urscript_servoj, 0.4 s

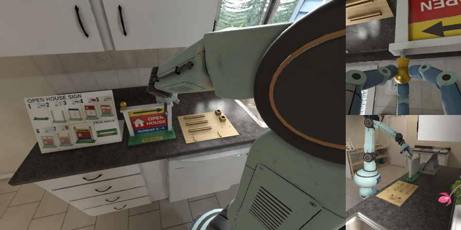R joints 5 -5 119 -56 31 18, 484 -148 277, 55 -48 -68, 82 44 35, 19, tips 0 -18 145, 14 9 145, -15 8 146. Torso joints 285. Base. Head -37 41. Camera 39 159 634, 60 -45 -66, -60 -80 0
servoj([0.0811, -0.0872, 2.0714, -0.9861, 0.5405, 0.3212])
rq_move(222)
set_thumb([0.000, -0.018, 0.145])
set_index([0.014, 0.009, 0.145])
set_middle([-0.015, 0.008, 0.146])
set_torso([0.285])
set_base([0.000, 0.000, 0.0000])
set_head([-0.6454, 0.7197])

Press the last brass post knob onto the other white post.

servoj([0.0802, -0.0798, 2.0817, -1.0121, 0.5316, 0.3509])
rq_move(249)
set_thumb([0.000, 0.004, 0.133])
set_index([-0.011, -0.008, 0.126])
set_middle([0.012, -0.008, 0.127])
set_head([-0.6434, 0.7197])
